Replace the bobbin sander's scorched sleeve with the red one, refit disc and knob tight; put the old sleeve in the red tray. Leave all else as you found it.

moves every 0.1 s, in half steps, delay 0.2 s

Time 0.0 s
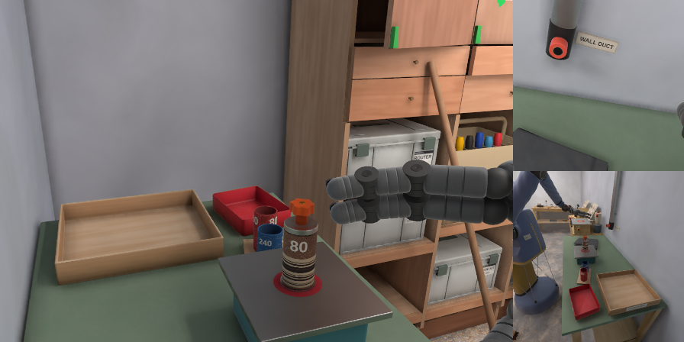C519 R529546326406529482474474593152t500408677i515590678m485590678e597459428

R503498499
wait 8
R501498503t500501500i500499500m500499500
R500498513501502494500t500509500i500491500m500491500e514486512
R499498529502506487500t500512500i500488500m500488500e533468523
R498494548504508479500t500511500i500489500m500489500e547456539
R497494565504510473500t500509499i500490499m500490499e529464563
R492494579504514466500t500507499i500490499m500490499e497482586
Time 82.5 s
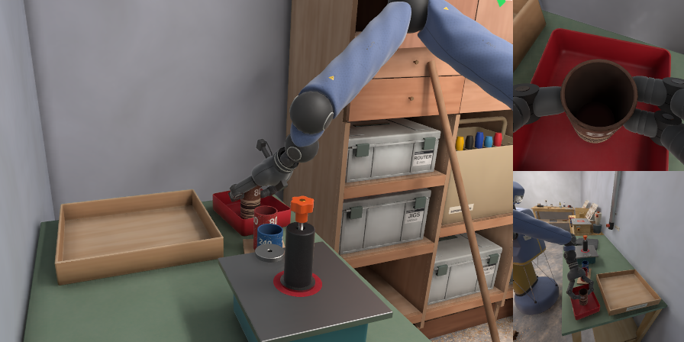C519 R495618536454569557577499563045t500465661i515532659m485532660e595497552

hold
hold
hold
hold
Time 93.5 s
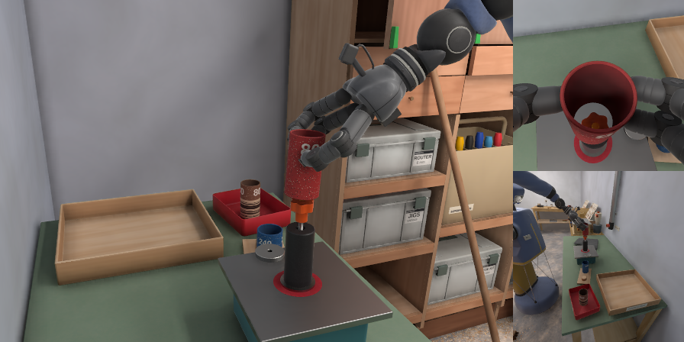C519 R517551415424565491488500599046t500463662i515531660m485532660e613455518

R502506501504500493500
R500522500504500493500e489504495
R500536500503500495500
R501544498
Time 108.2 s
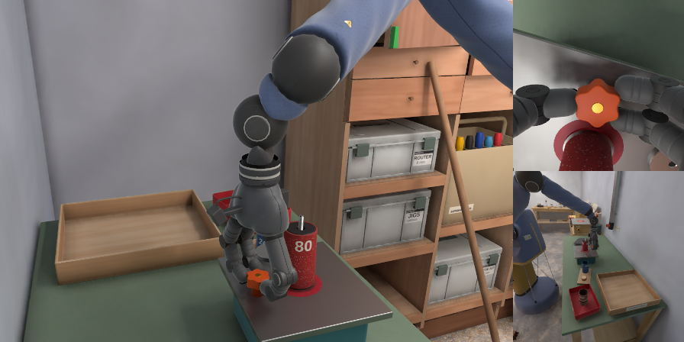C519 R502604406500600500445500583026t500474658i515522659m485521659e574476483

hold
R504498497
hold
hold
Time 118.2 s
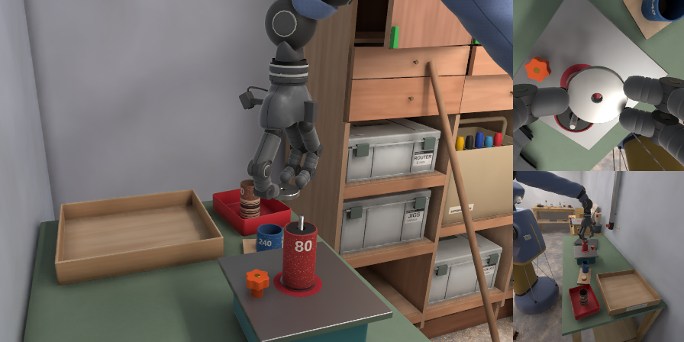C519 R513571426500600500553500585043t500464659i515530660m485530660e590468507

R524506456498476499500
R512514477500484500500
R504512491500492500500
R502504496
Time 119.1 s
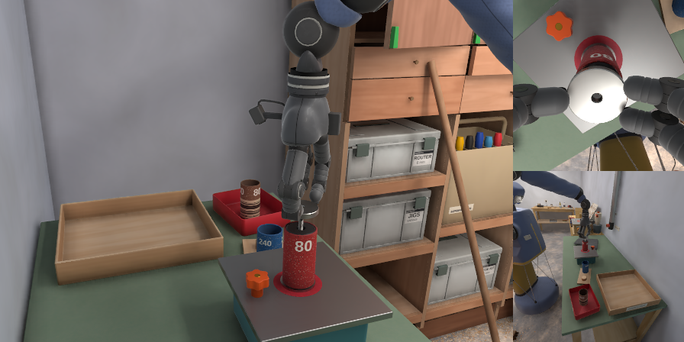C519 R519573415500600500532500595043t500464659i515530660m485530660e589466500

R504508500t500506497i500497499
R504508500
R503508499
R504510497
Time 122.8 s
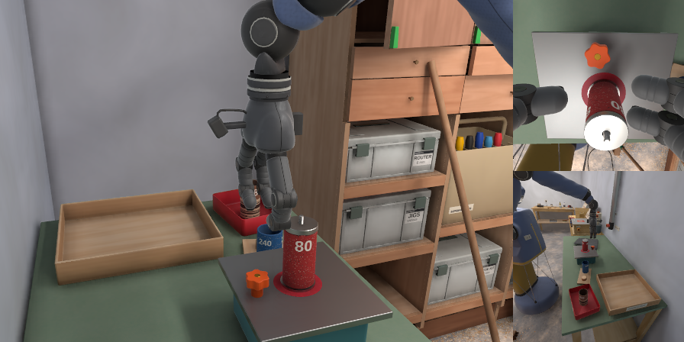C519 R504574407501600500467500594052t500462661i515537663m485537663e585465483

R503572499499474502500
R503544499499484502500
R503518499500492500500
R504504497
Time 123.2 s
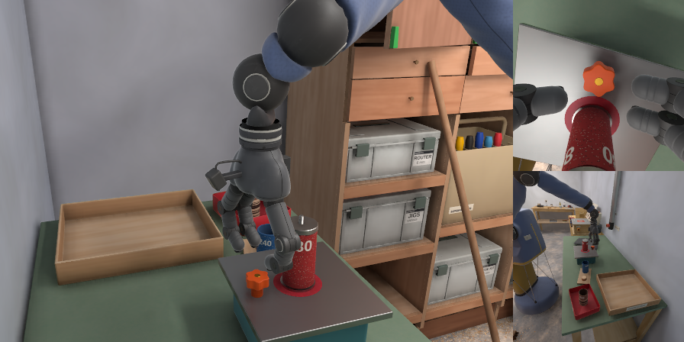C519 R502591406501600500444500583052t500462661i515537663m485537663e580470482

hold
hold
R501506498499498502500t500504498i500496497m500496497
R501516498499496502500i500497499m500497499
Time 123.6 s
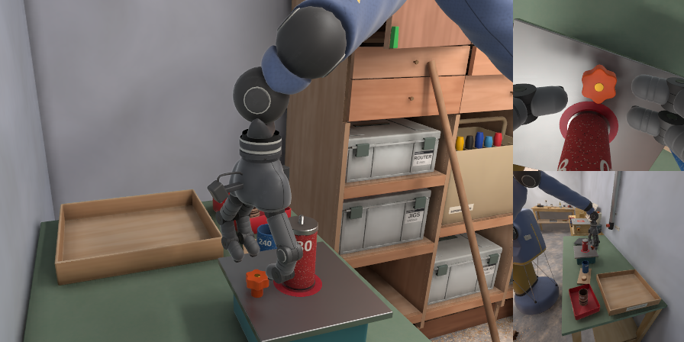C519 R503594406501600500441500581052t500462661i515537663m485537663e579471482

R501530498500496500500i500497497m500497497
R501538498t500503499i500498500m500498500
R501534498t500507497i500494498m500494498
R501520498t500499499i500499499m500500499
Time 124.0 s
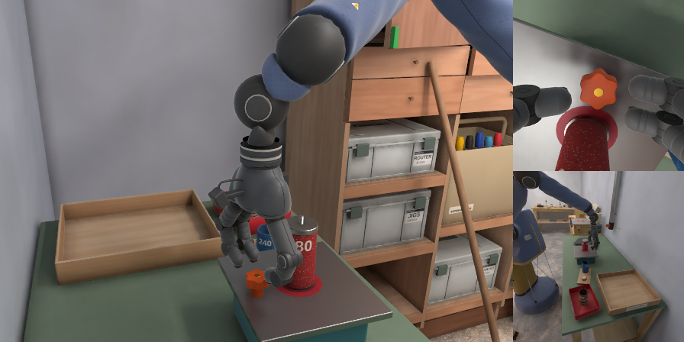C519 R502598406500600500440500580045t500466659i515534662m485534661e577473483

R504508497
Rt500496501
R501498498
Ri500501500
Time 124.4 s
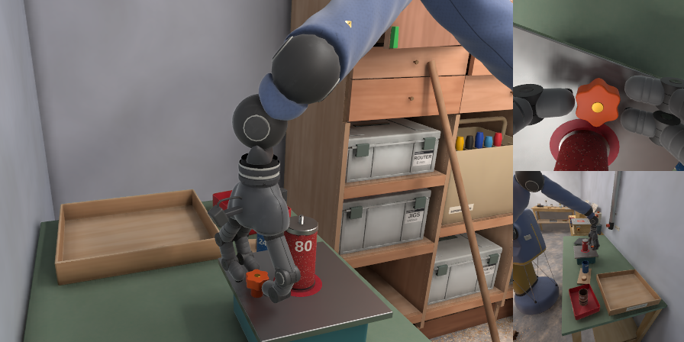C519 R502603406500600500440500580041t500467658i515531660m485532660e575475483

hold
hold
Rt500510500i500491500m500492500
R504498497500504500500t500512500i500488500m500488500
Rt500507500i500493500m500492500
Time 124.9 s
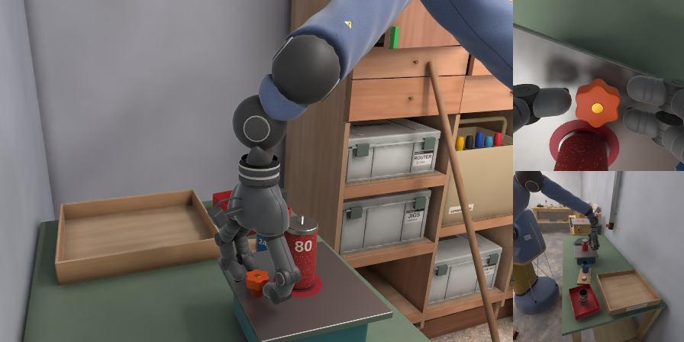C519 R502603406500600500440500580044t500466658i515533660m485533660e575475483

R502498496500504500500t500502499i500499499m500499499
Rt500508495i500494496m500496497
R501498498500498500500t500511494i500492495m500494496
R503496499500496500500t500509495
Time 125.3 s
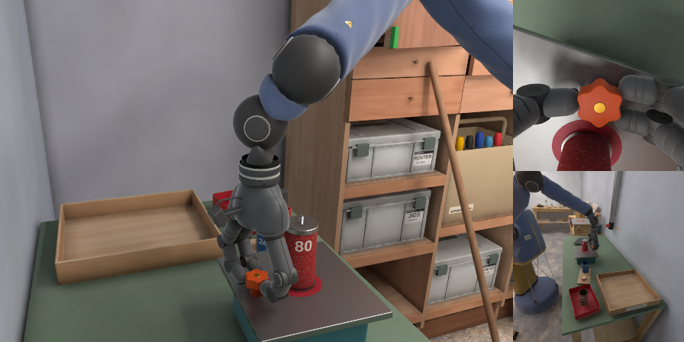C519 R502603406500600500442500581029t500474659i515526660m485525660e575476483

R503496499502494501500t500510496i500489496m500491497
hold
R502496496500496500500t500510496
R502482496500494500500t500511496i500489496
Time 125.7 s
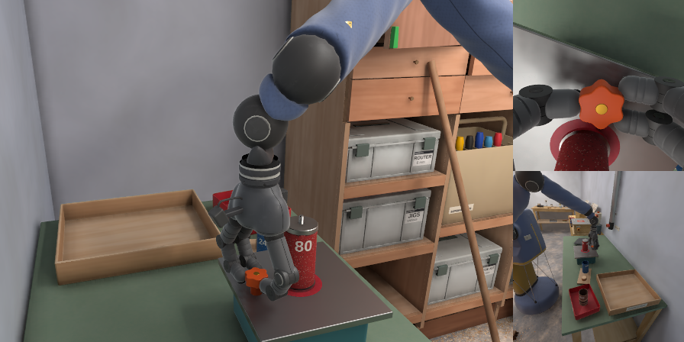C519 R502603406500600500439500579026t500476657i515525659m485524658e575475483

R501464498500492500500
R504434497500488500500
R503410499500484500500
R504392497500482500500
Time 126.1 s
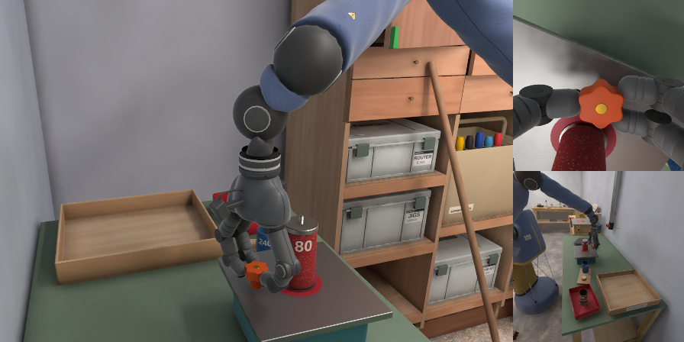C519 R502599406500600500435500576025t500476657i515525659m485523659e577473482

R507390499500480500500e550448476
R524400510500474500500
R547418523501470498500
R567448536501466498500
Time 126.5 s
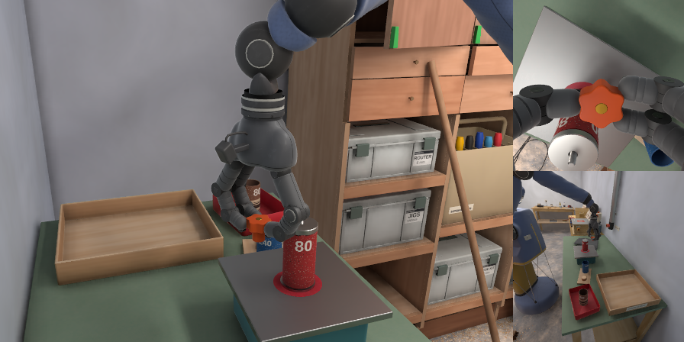C519 R503577406500600500425500566025t500476657i515525659m485523659e587463480

R576476540500468500500t500512495i500487495m500491497
R557504529500478500500t500513493i500486494m500490496
R531516513501488498500t500514493i500485494m500489496
R509516500t500513494i500487494m500490496
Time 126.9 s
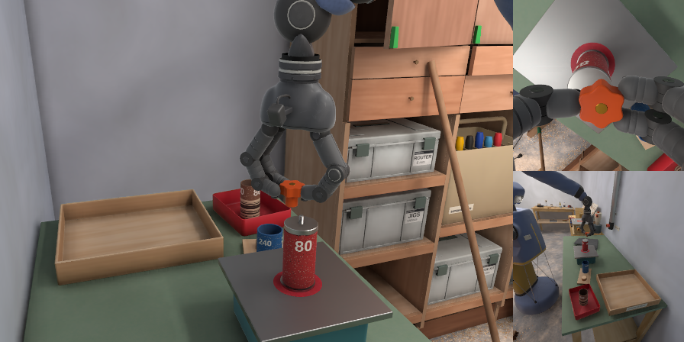C519 R517568414499600500412500547025t500477657i515525659m485523659e601453487

Rt500509496i500490496m500493497
Rm500494498
R504496500
hold
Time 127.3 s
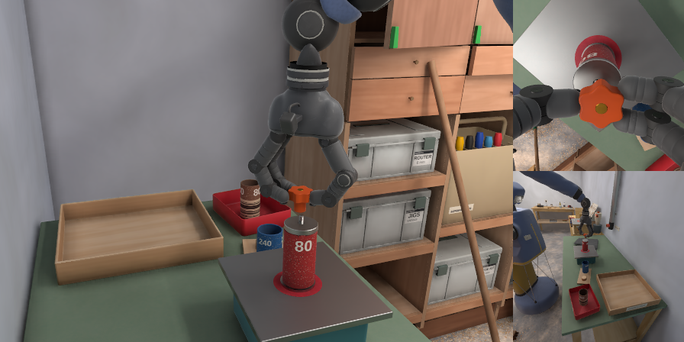C519 R519571415501600500410500544025t500476657i515525659m485523659e601453490

hold
R502500496
R506504496
R508506497
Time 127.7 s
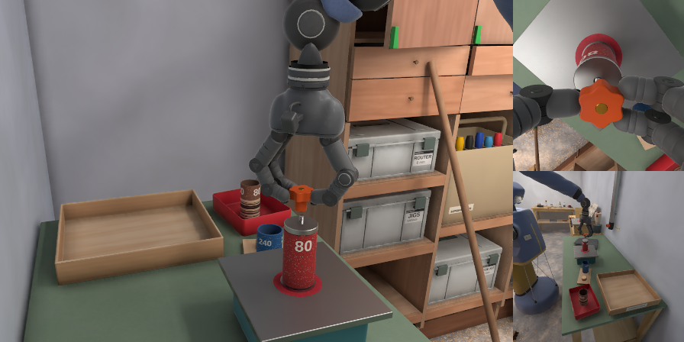C519 R519571415501600500410500545025t500476657i515525660m485523659e602453490

R505508498
R502508496
R502508496
R502508496
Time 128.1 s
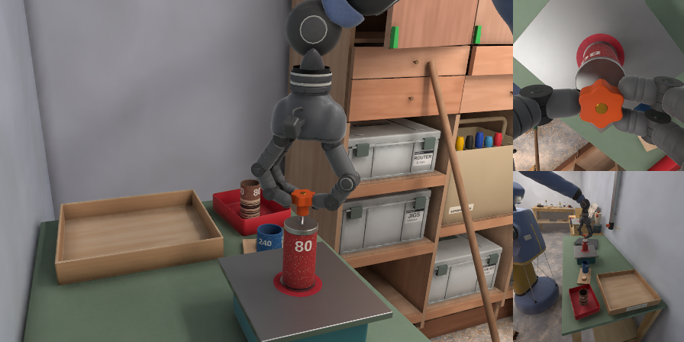C519 R520573415500600500410500544025t500476657i515525660m485523659e601454491

R503508499
R503506499
R503508499
R504508497
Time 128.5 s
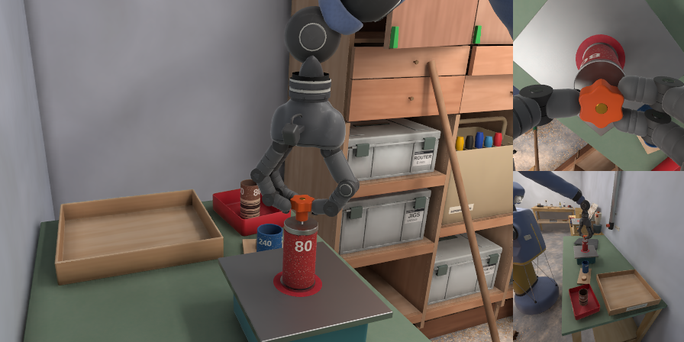C519 R520575415501600500410500545025t500476657i515525660m485523659e600454491

R501498498t500510496i500489496m500492497
Rt500511495i500488495
R504498497
hold
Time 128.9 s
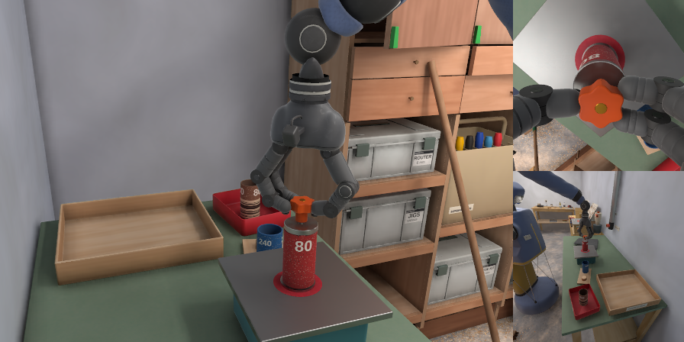C519 R520575415500600500410500544025t500476658i515525659m485523659e600455491

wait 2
R501500498500502500500
R498502499500510500500t500514494i500486494m500490496
R499502497500544500500e462536530
R499502497502580501500
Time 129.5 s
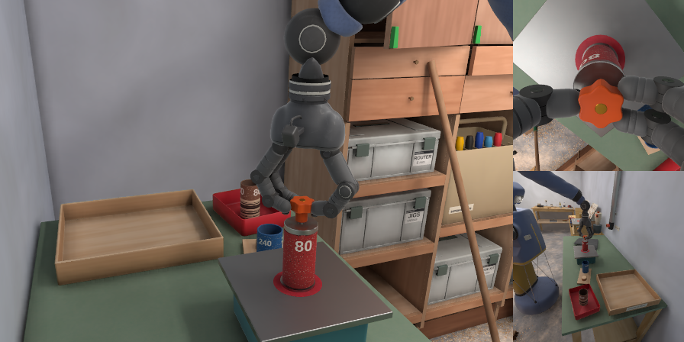C519 R520575415500600500411500546025t500476658i515525659m485523659e599455491

R498502499500598500500t500513494
R498502499502602501500
R500502500500604500500
R500500500500604500500
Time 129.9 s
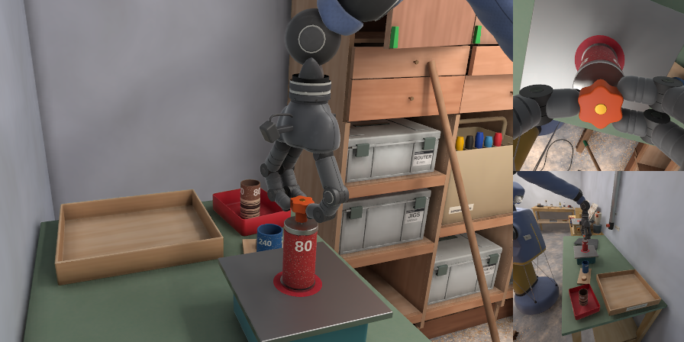C519 R519575415500600500449500586025t500476658i515524659m485522659e593461497

R500500500501600498500e481522511
R500502500501594498500e487514503
R502500501502592501500
R502500501502596501500
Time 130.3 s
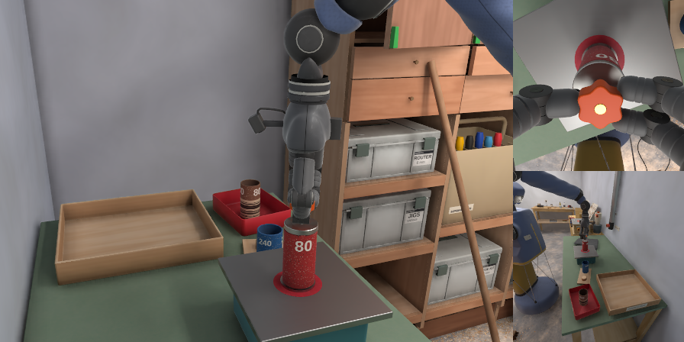C519 R519575415500600500520500598025t500476658i515524659m485522659e589467501

R502502501500600500500
R502500501500602500500e477528515
R504500502500602500500
R504502500500604500500
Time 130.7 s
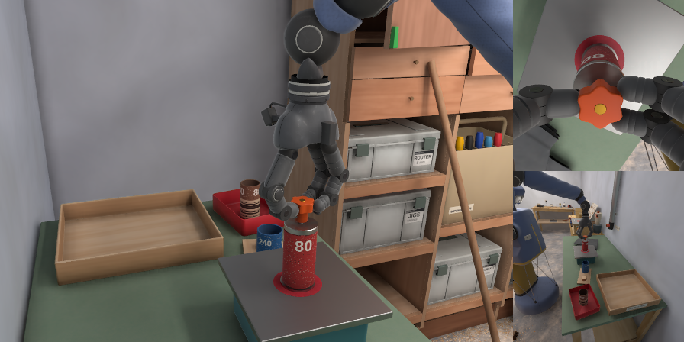C519 R519575415500600500579500562025t500476658i515524659m485522659e585471503

R504502500501604498500e479528510
R504500500501602498500
R504500500500602500500
R504500500500602500500e481526511
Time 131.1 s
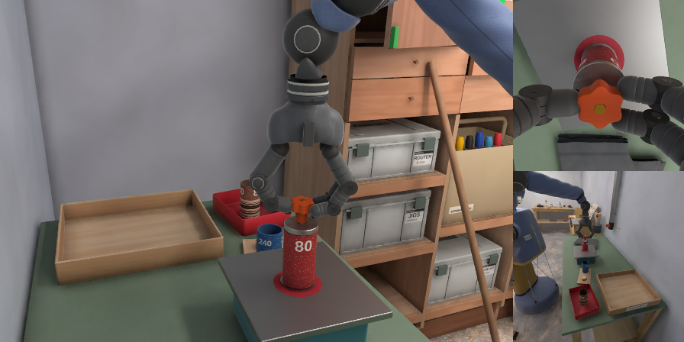C519 R519575415500600500600500492025t500476658i515524659m485522659e581476506

R505500498500596500500e490510502
R505500498500592500500e494506499
R505500498500590500500e496504498
R504500497500590500500e503494495
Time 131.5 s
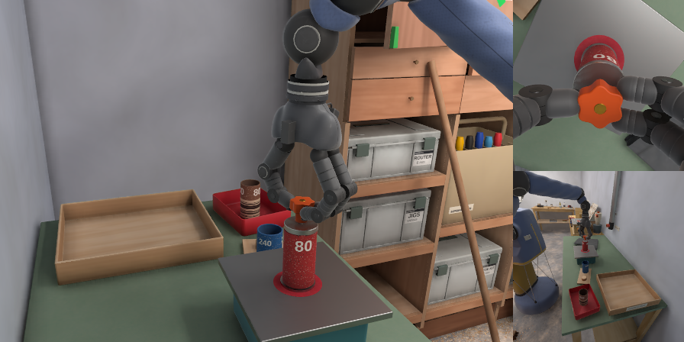C519 R519575415500600500570500428025t500476658i515524659m485522659e579479507

R504500496500590500500e499498497
R504500496500590500500
R504500496500590500500i500488495m500492497e496506500
R504502496500592500500e504494496
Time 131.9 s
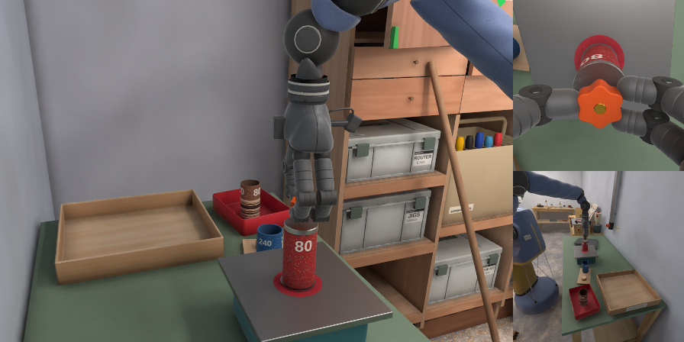C519 R519575416500600500511500401025t500476658i515524659m485522659e579478507

R504500496500598500500
R503500495500598500500e486520506
R502502496500594500500e499500497
R503500495500592500500e505490494
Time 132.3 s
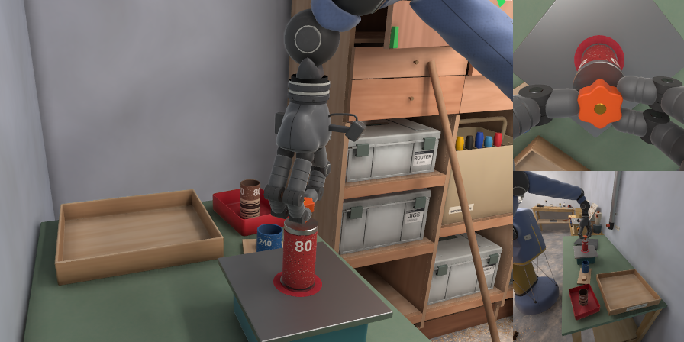C519 R519575416500600500445500417025t500476658i515524659m485522659e579479507

R503500495500594500500
R500500496500598500500e484522505
R500500496500572500500
R500500496502534501500
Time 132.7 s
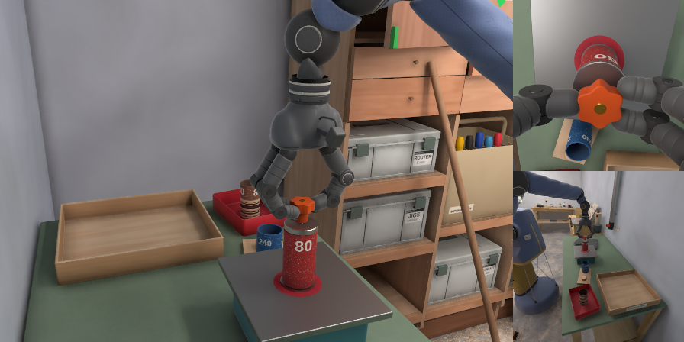C519 R519576416500600500405500470025t500476658i515524659m485522659e579479507

hold
hold
R500500496500498500500t500509496i500492497m500495498e504494497
R500498496500496500500t500502499i500498499m500499499e510486494
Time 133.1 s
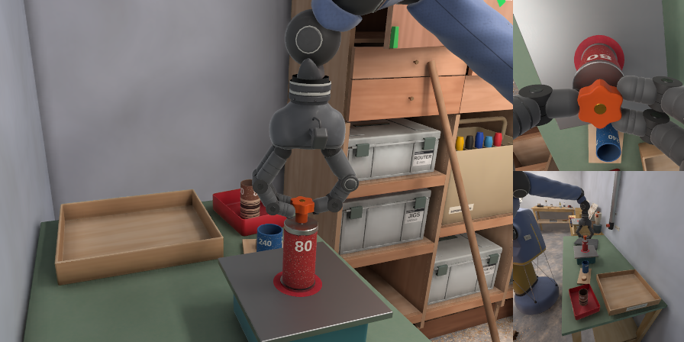C519 R519576415500600500400500494025t500476658i515524659m485522659e578481507

R500498496500494500500t500499500i500501500m500501500e512482490
R500496496500494500500t500498500i500502500m500502500e509484491
R502494496500496500500t500497500i500504500m500504500e499498497
R502494496500490500500t500495500i500506500m500507500e493508501
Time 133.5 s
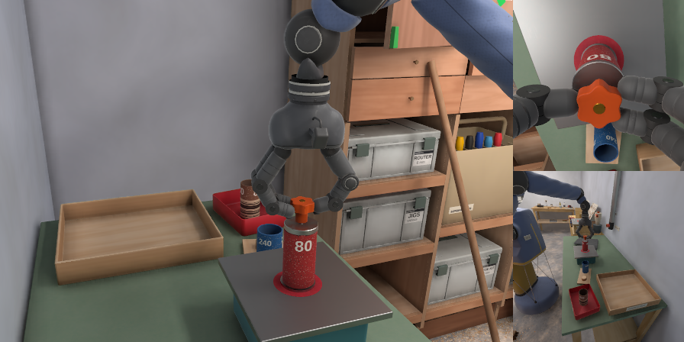C519 R519575415500600500400500491028t500474658i515525659m485523659e580478507

R501496498500456500500t500493500m500509500e498502499
R501496498500418500500t500495501m500507501
R504496497500402500500m500503501e513482491
R504498497502398501500
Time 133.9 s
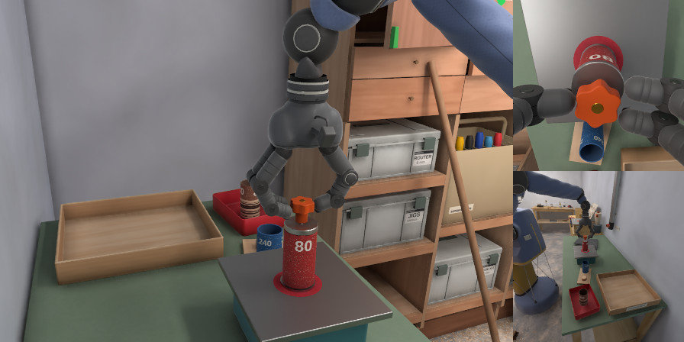C519 R519575415500600500405500469040t500468658i515531659m485530659e580477506

R504498497500398500500e515478487
R501498498500398500500i500501501
R501498498500400500500e517478488
R501498498500400500500
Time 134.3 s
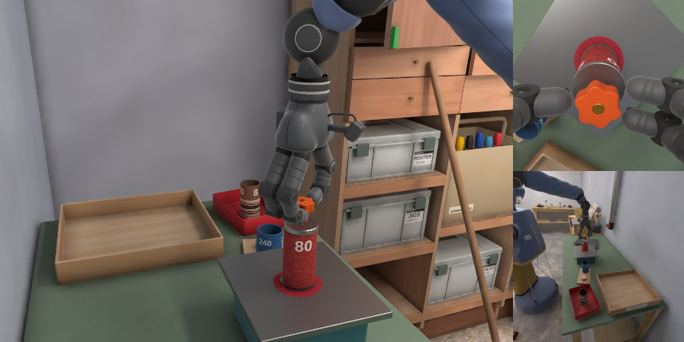C519 R519575415501600500452500412043t500466659i515531660m485532660e584472504

R503496499500400500500e518478487
R503498499500400500500
R502496496500400500500e520476483
R502498496500398500500
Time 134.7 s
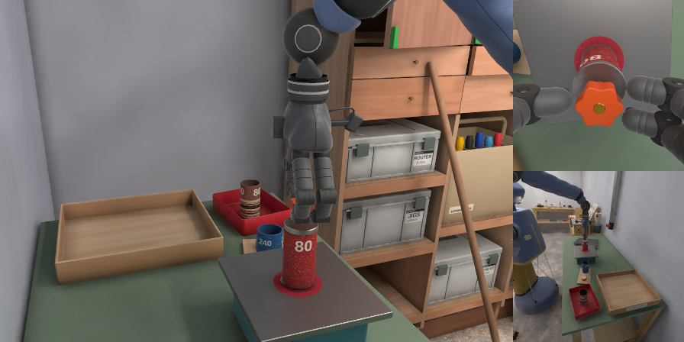C519 R519575415500600500524500403043t500466659i515532660m485532660e588467501

R504496497500398500500e522474482
R503498499500400500500
R503498499500400500500e524476478
R501500498500398500500
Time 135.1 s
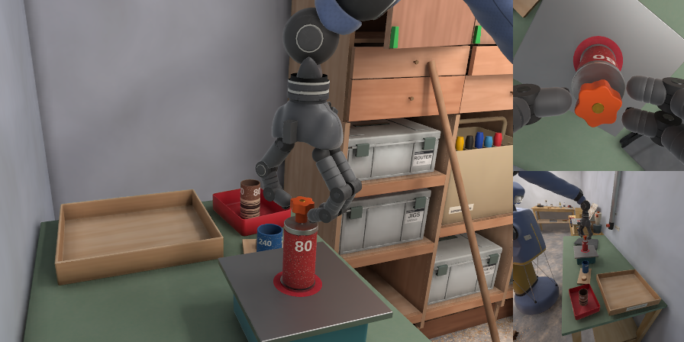C519 R519575415500600501584500445043t500466659i515532660m485532660e593462497

R501496498500396500500e523474476
R504496497498396499500
R504496497498396499500e525474472
R501500498499394502500
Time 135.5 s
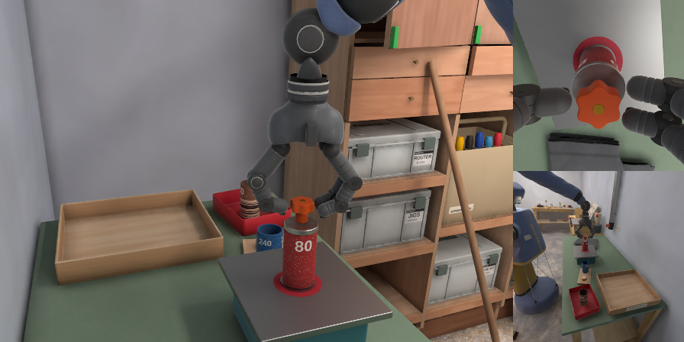C519 R519575415501600501598499518043t500466659i515532660m485532660e598456491

R501498498499394502500
R503498499500394500500e526478466
R503496499500394500500
R504496497500394500500
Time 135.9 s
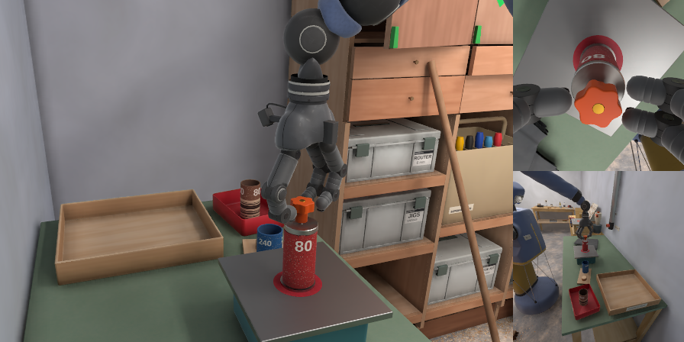C519 R519575415500600500557500582043t500466659i515532660m485532660e604450485

R503498499498394499500e523482462
R501498498498396499500
R501496498499398502500
R502498496499402502500
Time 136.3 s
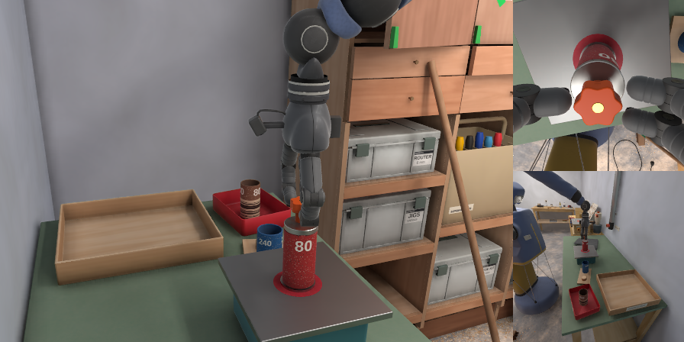C519 R519575415501600500482500598043t500466659i515532660m485532660e610445477

R503498499500404500500e504496484
R503498499500404500500e494502499
R501498498500424500500e493504505
R501498498500464500500
